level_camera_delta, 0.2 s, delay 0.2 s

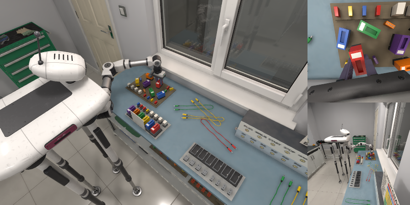R -58 1005 1113, 1 100 0, -85 0 52, 29. Base. Camera 1127, -8 75 66, 99 10 0

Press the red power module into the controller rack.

R536484406499446500471 B500500500
